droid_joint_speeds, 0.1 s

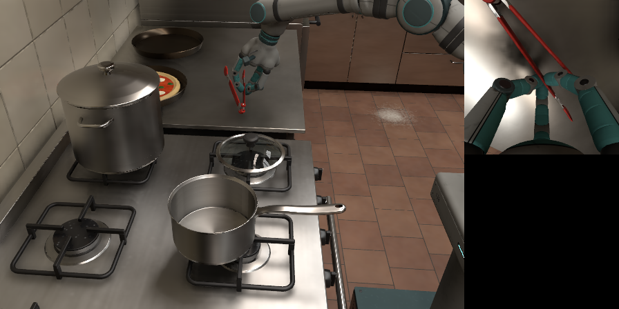R joints 34 40 11 56 9 54 19, 654 -462 939, 34 -8 -94, 51 -82 25, 0, tips 0 -7 177, 12 7 176, -7 5 178. Camera 586 863 1604, 7 -82 -57, -100 -8 0

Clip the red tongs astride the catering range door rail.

[0.05, -0.03, 0.00, 0.00, 0.24, 0.15, -0.82, 0.87, 0.000, 0.000, 0.000, 0.000, 0.000, 0.000, 0.000, 0.000, 0.000]
